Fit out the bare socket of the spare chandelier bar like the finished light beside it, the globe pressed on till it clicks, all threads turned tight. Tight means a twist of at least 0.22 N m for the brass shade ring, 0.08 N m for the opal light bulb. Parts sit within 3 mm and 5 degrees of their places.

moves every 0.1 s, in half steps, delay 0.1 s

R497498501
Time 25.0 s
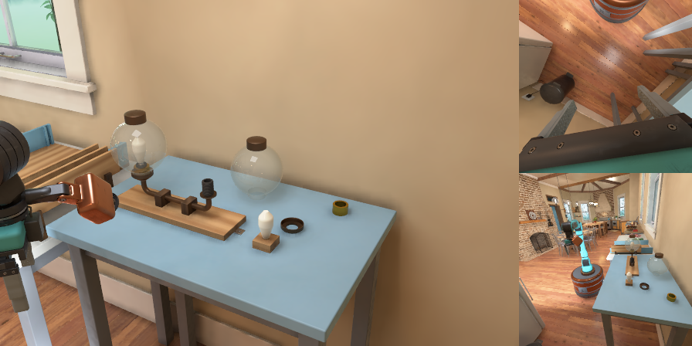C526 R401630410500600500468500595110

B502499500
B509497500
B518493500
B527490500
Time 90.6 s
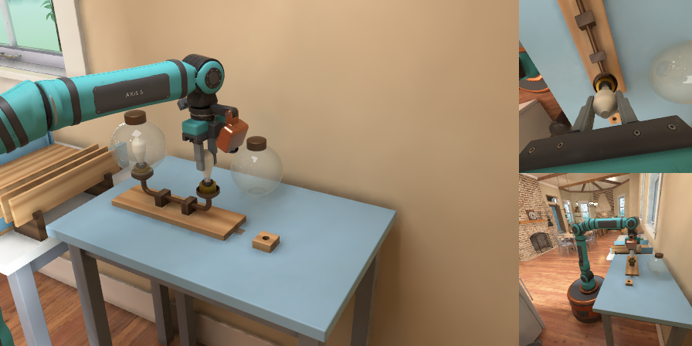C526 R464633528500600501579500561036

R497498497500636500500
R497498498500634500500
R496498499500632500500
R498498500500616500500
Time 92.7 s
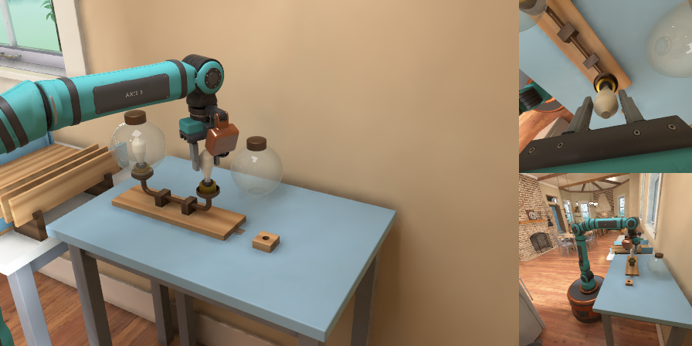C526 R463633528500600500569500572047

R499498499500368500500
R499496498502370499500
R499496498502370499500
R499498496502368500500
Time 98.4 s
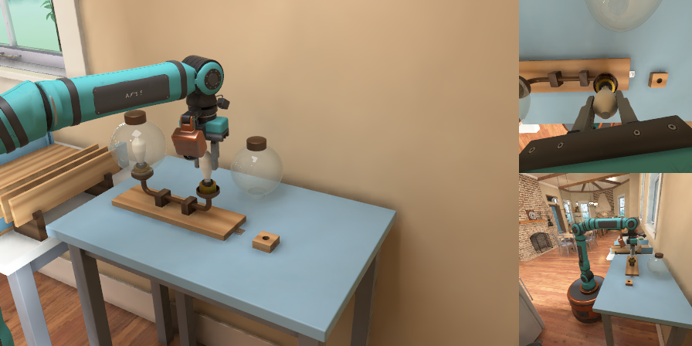C526 R464634528500600500591500458036

hold
hold
hold
R498498497500498500511
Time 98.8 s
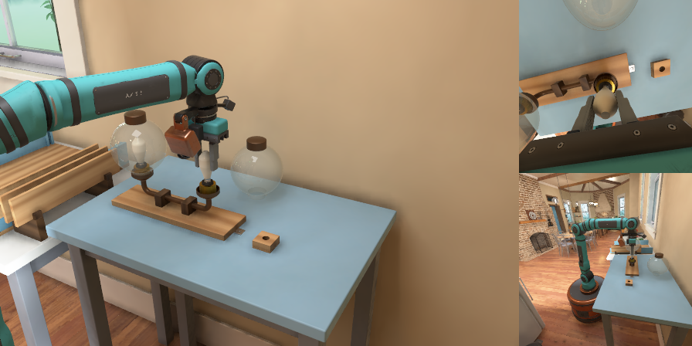C526 R464634528500600500587500450036

R498498497500492500500
R499498498500468500500
R499498498500438500500
R499498498500406500500
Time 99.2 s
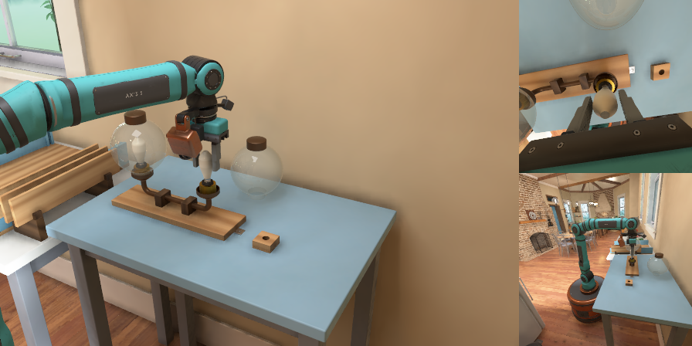C526 R464634528500600500596500472047

R497496499500384500500
R498496498500372500500
R498496498502370500500
R498498498502368500500
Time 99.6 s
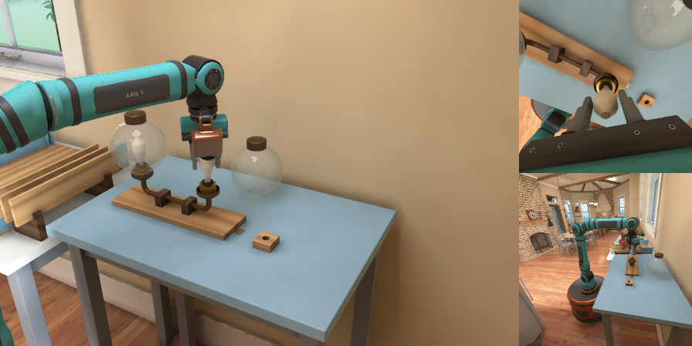C526 R463634528499600500593501538047

R499498497501368498500
R499498497501368498500
R499498499500370500500
R499498498500370500500
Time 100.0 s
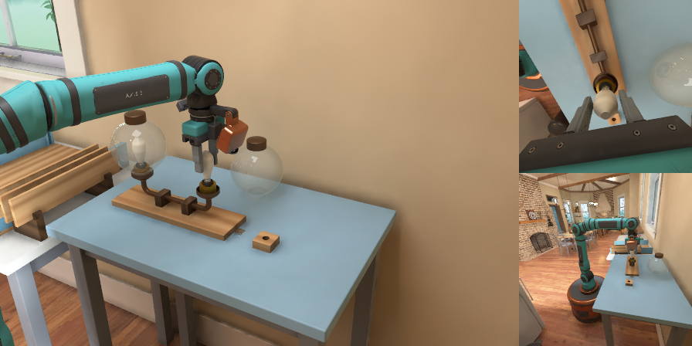C526 R464634528500600500527500596047

R499498498500368500500
R497496496502368500500
R498496496502368500500
R499496498502368500500
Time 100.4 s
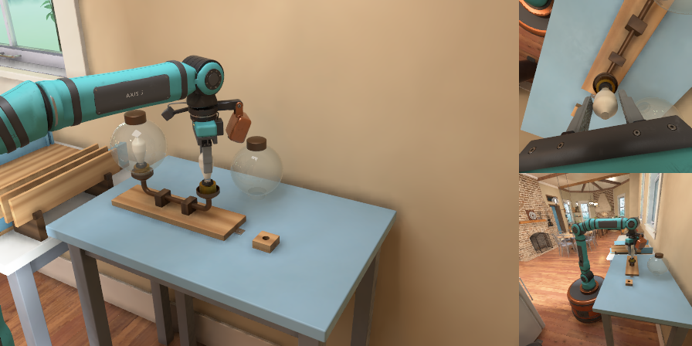C526 R463634528500600500458500591047

R499498497500368500500
R498498499500368500500
R499498499500370500500
R499498498500370500500
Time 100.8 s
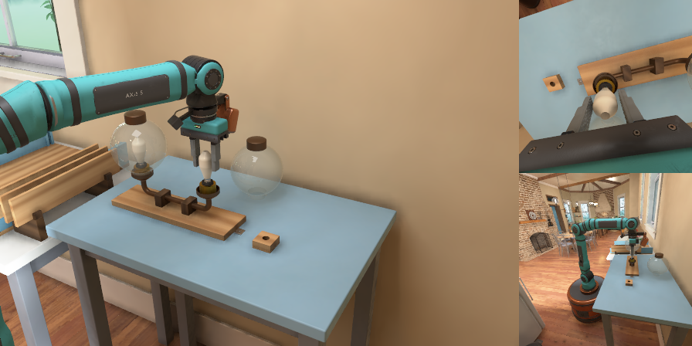C526 R463634528500600499403500523047

R499498498500368500500
R499498496500368500500
R498496496502368500500
R499496498502368501500
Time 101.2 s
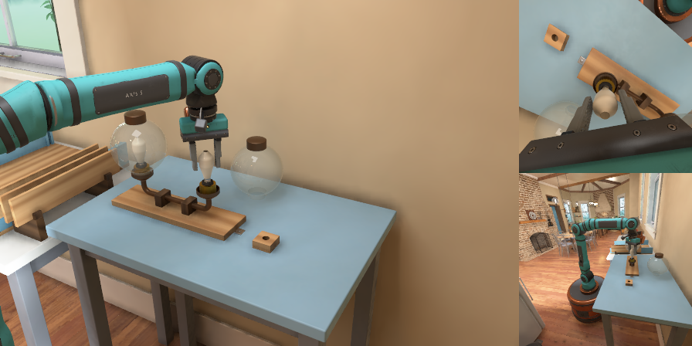C526 R463634528500600500417500445047

R499496497500368500500
R498498499500368500500
R499498498500370500500
R499498498500382500500
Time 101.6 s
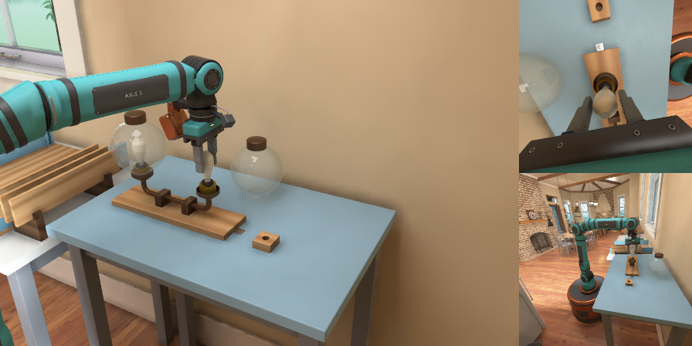C526 R463634528500600500472500404047

R499498498500398500500
R498498498498432500500
R498498498498464500500
hold
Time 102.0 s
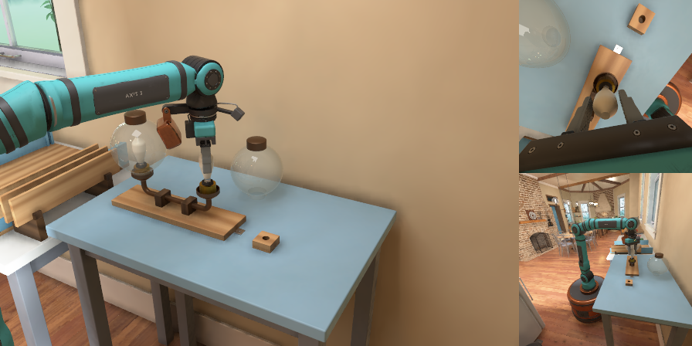C526 R463634528500600500520500402047

hold
hold
R498496498502502500487
R498496498502508500500
R498496498500530500500
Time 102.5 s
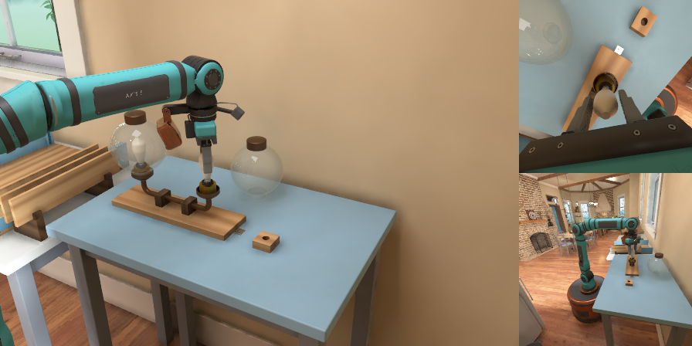C526 R464634528500600500521500402036

R498498498500558500500
R498498498500590500500
R498498498500614500497
R500498498500628500500
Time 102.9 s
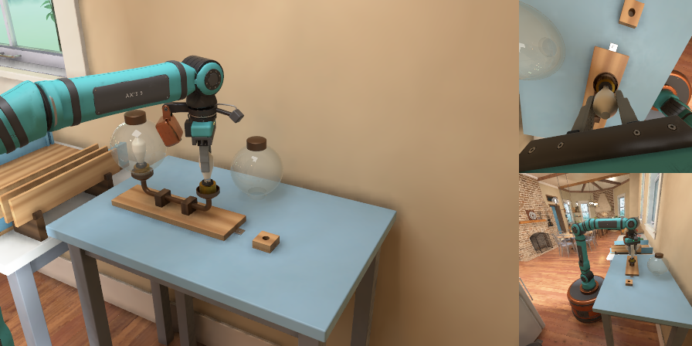C526 R464634528500600500482500402036

R499498496500634500500
R498498496500634500500
R497498497500634500500
R498498496500634500500
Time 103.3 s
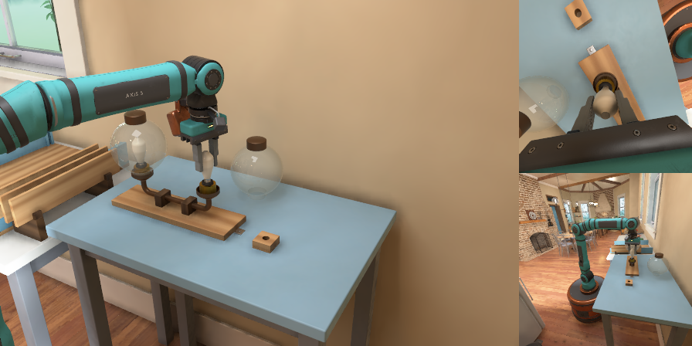C526 R464634528500600500416500445036

R499498497500634500500
R499498498500634500500
R498498498500634500500
R497498496500634500500
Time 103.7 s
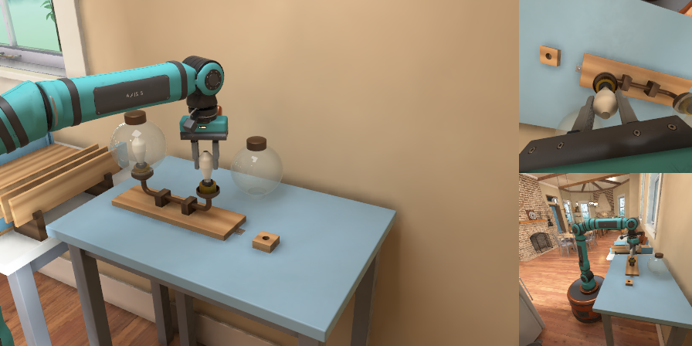C526 R464634528500600500403500524036

R499498496500634500500
R498498497500634500500
R497498497500634500500
R498498496500634500500
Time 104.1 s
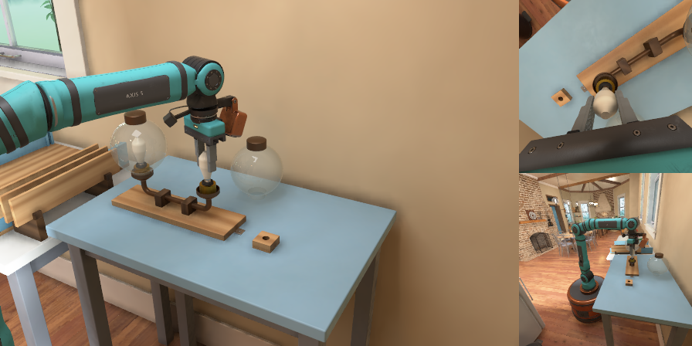C526 R464634528500600500452500588036

R497498497500634500500
R498498498500634500500
R498498498500634500500
R498498498500634500500
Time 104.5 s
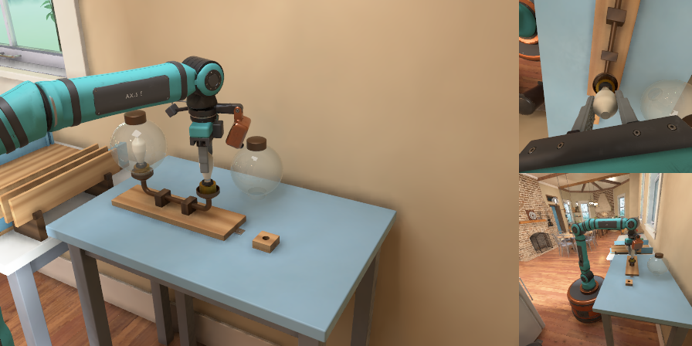C526 R464635528500600500531500595036

R498498496500634500500
R498498497500634500500
R497498497500634500500
R498498499500634500500
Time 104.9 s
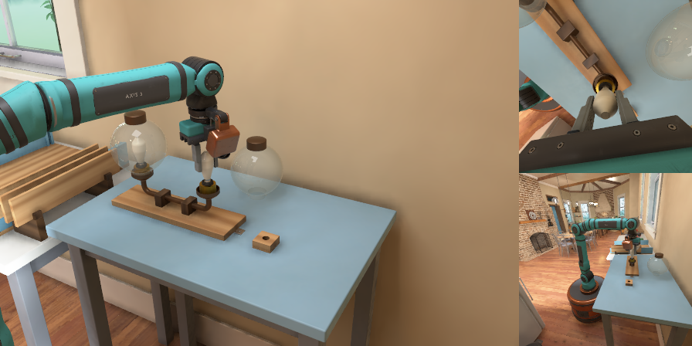C526 R464635528500600500591500541036

R499498497500630500500
R498498498500614500500
R498498498500594500500
R499498498500558500500
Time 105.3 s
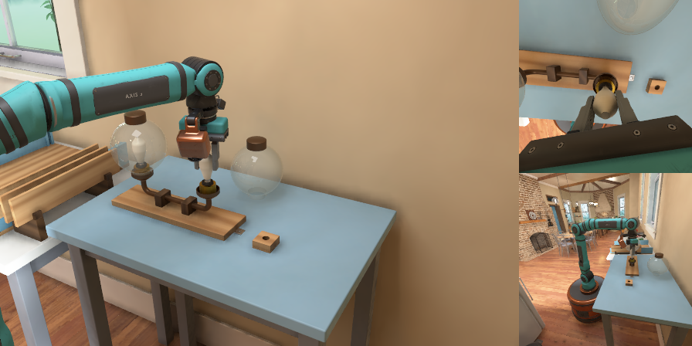C526 R464635528500600500592500461036

hold
hold
hold
R499498498500500500500
